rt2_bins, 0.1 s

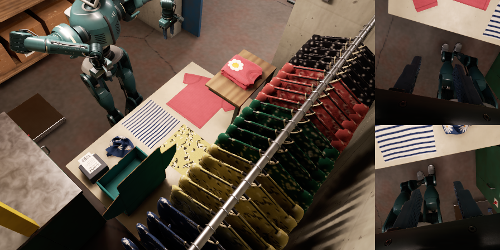R 349 -238 397, 1 0 -100, 0 -100 0, 50. L 348 262 392, 0 0 -100, 0 -100 0, 50. Base. Camera 1257 -744 1501, -32 44 -84, 78 62 3

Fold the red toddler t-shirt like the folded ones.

0 128 128 128 128 128 128 140 128 128 128 128 128 128 139 136 142 127
